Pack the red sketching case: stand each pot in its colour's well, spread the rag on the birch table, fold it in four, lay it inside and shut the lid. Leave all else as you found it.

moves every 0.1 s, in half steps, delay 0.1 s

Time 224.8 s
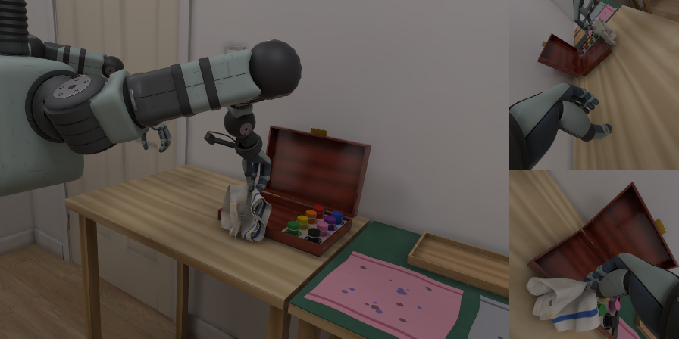C518 R509592494496600494556507582000t511535604i518542605m503543606r490538602e509512416 L428586559500600500403500525040t512487604i517434605m503434605r489434602e343519544

R533542553493500505500e497528564
R535540555493500507500e490522569
R535538555490500508500e485526576
R533536553488500508500
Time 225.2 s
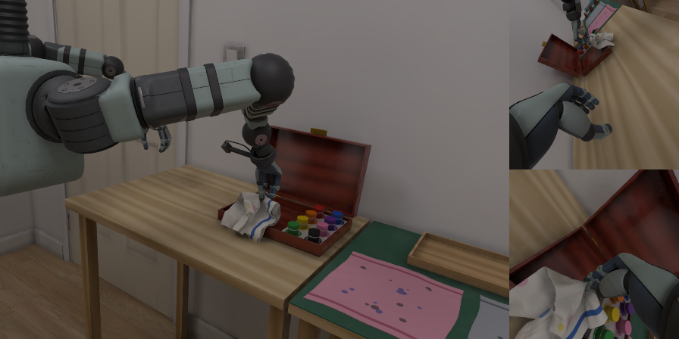C518 R516601504492599489556514582000t511535604i518542605m503543606r490538602e508516427 L428586559500600500403500525040t512487604i517434605m503434605r489434602e343519544

R531534546489502506500
R528528539493502505500
R524522535495500503500
R520518528495500503500
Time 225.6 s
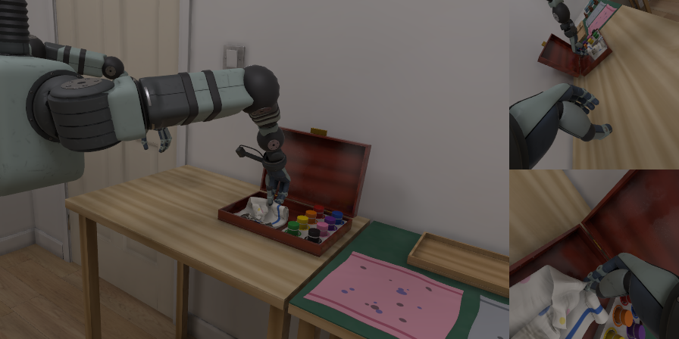C518 R523608514487597481555523580000t511535604i518542605m503543606r490538602e503522442 L428586559500600500403500525040t512487604i517434605m503434605r489434602e343519544

R514514523
R510510514
R504504503500500500500
R500500498
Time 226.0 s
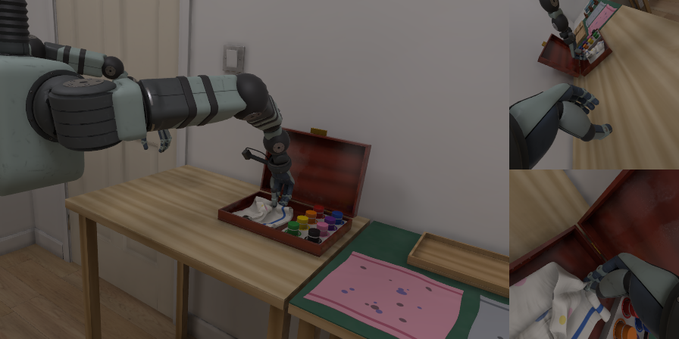C518 R526611519485597479554525580000t511535604i518542605m503543606r490538602e498527450 L428586559500600500403500525040t512487604i517434605m503434605r489434602e343518544

hold
hold
Rt508536477i497477487m502489493r500503500
Rt504517491i499496497m501501497r499510501
Rt502490500i500514500m500513500r499524502
